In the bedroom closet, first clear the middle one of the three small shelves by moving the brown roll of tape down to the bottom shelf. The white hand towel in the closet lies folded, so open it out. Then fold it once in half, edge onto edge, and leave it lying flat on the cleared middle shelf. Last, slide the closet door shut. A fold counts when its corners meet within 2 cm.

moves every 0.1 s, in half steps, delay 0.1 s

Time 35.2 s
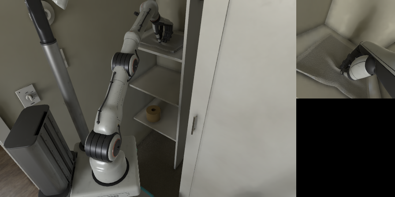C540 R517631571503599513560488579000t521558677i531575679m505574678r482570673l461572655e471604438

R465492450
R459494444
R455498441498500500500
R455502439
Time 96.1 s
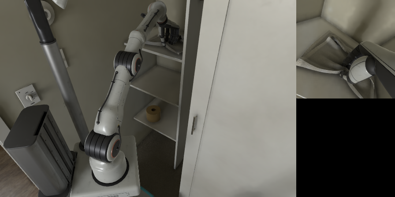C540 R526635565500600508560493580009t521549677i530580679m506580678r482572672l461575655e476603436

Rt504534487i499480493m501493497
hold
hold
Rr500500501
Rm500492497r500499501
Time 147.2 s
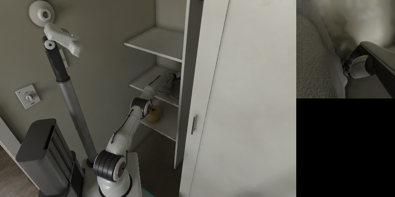C540 R580726579574567504540450577000t519561677i531575679m506571678r482570673l460572655e483682452

hold
hold
hold
hold
R496500496
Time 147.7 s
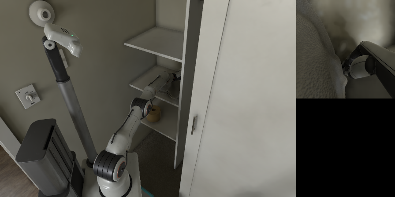C540 R580726579574567505540450577000t519561677i531575679m506571678r482570673l460572655e484682452

hold
hold
R498498496
hold
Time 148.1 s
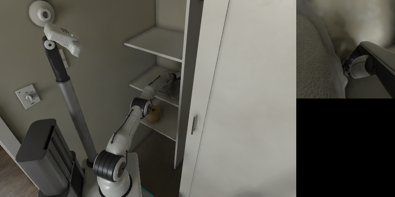C540 R580726579574567505540450577000t519561677i531575679m506571678r482570673l460572655e484682452

Rt504518494i498489496m500497498r500502500l500502500
Rt503504497i499499498m500506500r500509501l499509501
Rt502487500i499508500m500518503r500519501l500513500
Rt503480501i500515500m500513501r500514500l501513500
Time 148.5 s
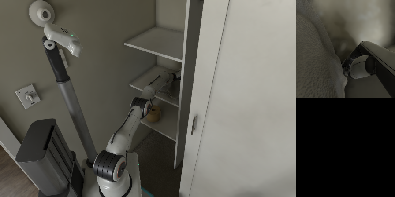C540 R580726579574567505540450577000t519561676i530576680m506575677r482576673l460578655e484681452

Rt503480501i500520501m500512500r500510499l500509500
Rt501487500i500509499r500505499l500509500
Rt501492499r500504500l500506500
Rt501494500
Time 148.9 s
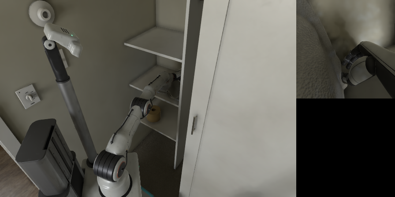C540 R580725579575566505540450577027t521543676i530592679m506590678r482590672l460591655e484681452

Ri500499500
hold
hold
R492480496
R484456491t502497502
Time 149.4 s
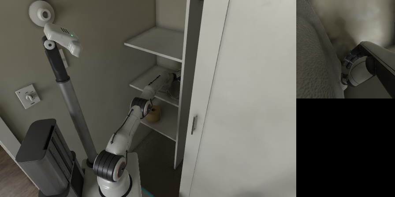C540 R580725579574567505540450577028t521541676i530590678m506590678r482591673l461593655e483681452

R469446482502500506500
R456452470503500514500t500503501
R444462459505498520500t499504500
R433472450505498524500t499504499
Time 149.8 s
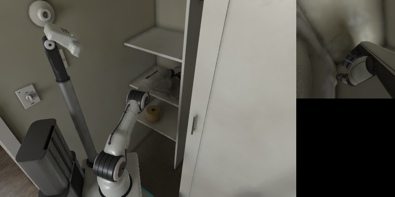C540 R572715575570571507542451576029t522540677i530590678m506590678r482591673l461594655e481665448

R427480444505498526500
R423482440504498530500
R423486438504496532500
R421488438504496530500
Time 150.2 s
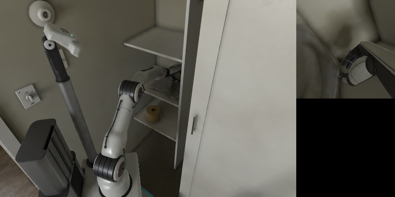C540 R556711564555583513549456575026t522543677i530590678m506590678r482591673l461594655e475641436

R421492438504496530500
R421494438504496530500
R423496438502496530500
R423496438502496532500
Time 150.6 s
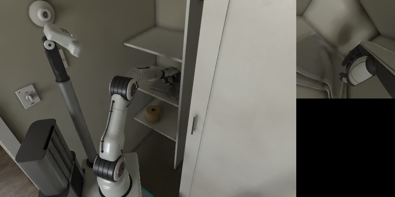C540 R538709551536591519554463575026t522543676i530590678m506590678r482591673l461594655e469626422

R433498446502496528500
R446498457503496522500
R463502472501498516500
R485502487
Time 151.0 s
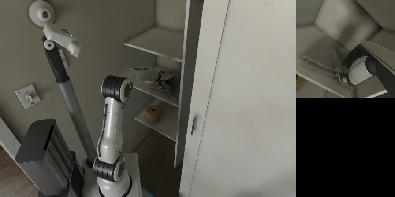C540 R523708541519596523558471576026t522543676i530590678m506590678r482591673l461594655e465617410

R496504496
hold
hold
hold
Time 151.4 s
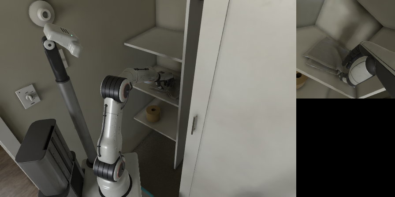C540 R522709540517596522558472576026t522543676i530590678m506590678r482591673l461594655e464616408

hold
R500504498
hold
hold
hold
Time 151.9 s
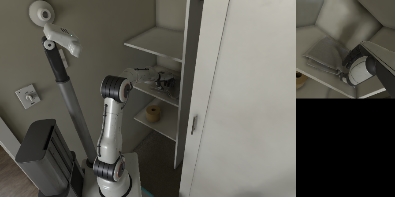C540 R522709540517596522558472576026t522543676i530590678m506590678r482591673l461594655e464616408

R477508515492500506500
R454516530481500513500
R436524543475500519500
R429528546475498521500
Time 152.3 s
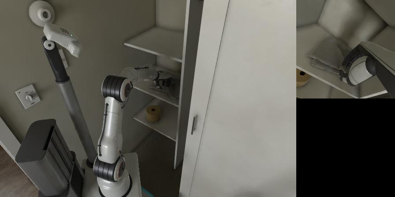C540 R518711543512598515560480578026t522543676i530590678m506590678r482591673l461594655e464619413

R434536542479498517500
R444546537485498511500
R462548528494500506500
R477546519
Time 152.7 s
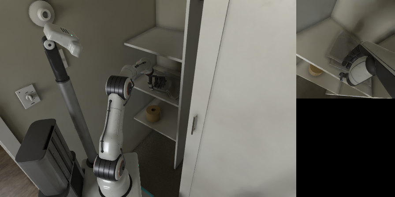C540 R503719552500600499561501580026t522543676i530590678m506590678r482591673l461594655e464628426

R489538509
R496528502
R498516498
R500506498
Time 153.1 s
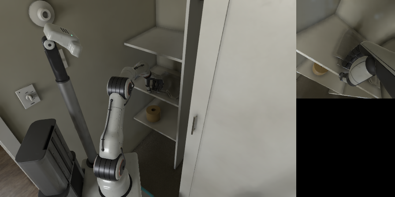C540 R500727555499600498561502579026t522543676i530590678m506590678r482591673l461594655e464632431

hold
hold
R494504502
R488506505
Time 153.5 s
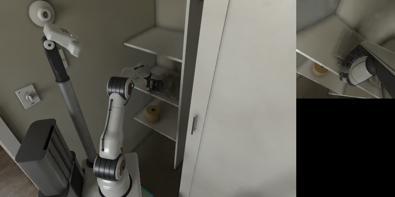C540 R500728556499600499561502579026t522543676i530590678m506590678r482591673l461594655e464632431

R479508509
R475506513
R471506514
R471506514i501501500m500501500
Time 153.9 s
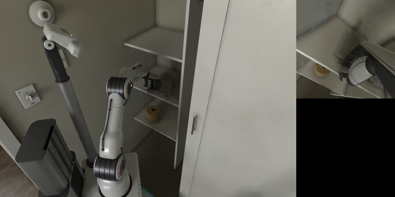C540 R495728558499600499561501579026t522543676i530590678m506590678r482591673l461594655e462633432

R471506514
R471506514
R471506514i500501500
R473506513
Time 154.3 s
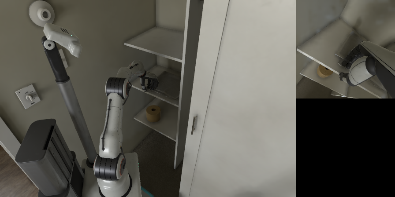C540 R489728562499600499561501579026t522543676i530590678m506590678r482591673l461594655e460635435

R484506507
hold
hold
hold
R500488502502498500500
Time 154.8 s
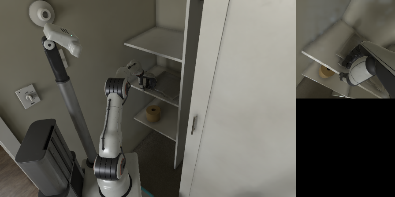C540 R487728564499600499561501579026t522543676i530590678m506590678r482591673l461594655e459636436

R501472512504498498500
R504472530510496495500
R505488548518494493500
R507498556523492491500
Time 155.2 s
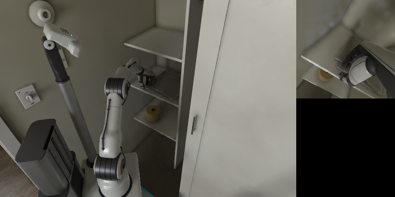C540 R487724568501600503559497580026t522543676i530590678m506591678r482591673l461594655e459636436

R509498559523492491500
R509498559523494489500
R509500555523494489500
R504508538516496493500
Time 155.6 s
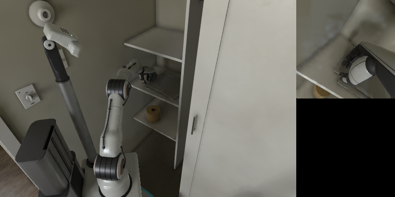C540 R490723581508598518554481582027t522543676i530590678m506591678r482591673l461594655e459641440

R503516522510498497500
R501524510m500499500
R502522504
R500512502
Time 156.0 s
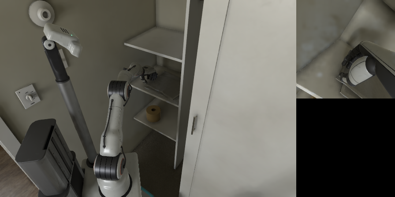C540 R490726588510596525551473581026t522543676i530590678m506591678r482591673l461594655e459645443

hold
hold
hold
R495508488t500498501
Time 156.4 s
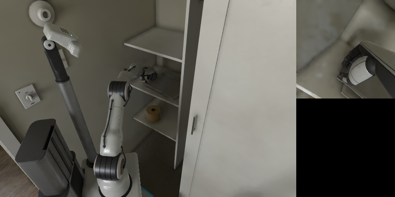C540 R490726589510596526551473581025t521544676i530590678m506590678r482591673l461594655e459646444

R487508479
R483506475
R483506475t500494501
R483506475
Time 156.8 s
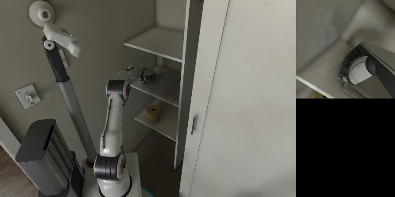C540 R488727585510596526551472581023t521546676i530590678m506590678r482591673l461594655e458643441

R485504475t500493502
R491506483t500493502
R496506492
Rt500494501
